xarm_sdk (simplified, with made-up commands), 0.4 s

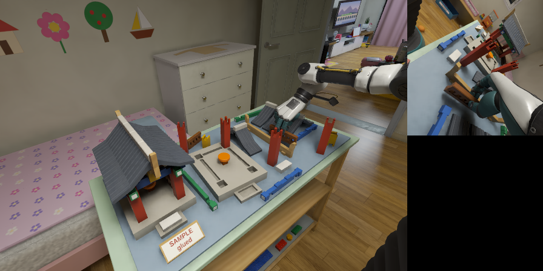R 453 -493 81, 21 -8 -97, 37 93 0, 7, tips 15 34 124, 23 56 126, 7 57 125, -10 40 59, -21 40 54. Base. Camera 292 262 545, 51 -66 -55, -82 -57 -7
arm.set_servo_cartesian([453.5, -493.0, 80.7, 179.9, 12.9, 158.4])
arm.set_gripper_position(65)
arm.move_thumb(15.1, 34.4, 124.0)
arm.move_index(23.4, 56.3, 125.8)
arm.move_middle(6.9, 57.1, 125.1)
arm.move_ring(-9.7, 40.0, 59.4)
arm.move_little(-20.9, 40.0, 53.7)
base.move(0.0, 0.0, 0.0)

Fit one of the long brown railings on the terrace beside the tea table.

arm.set_servo_cartesian([454.1, -492.1, 87.3, 179.8, 12.9, 158.4])
arm.set_gripper_position(0)
arm.move_thumb(17.3, 55.1, 116.0)
arm.move_index(21.0, 44.9, 121.6)
arm.move_middle(6.0, 47.5, 120.9)
arm.move_ring(-10.6, 41.7, 56.5)
arm.move_little(-21.2, 41.1, 51.3)
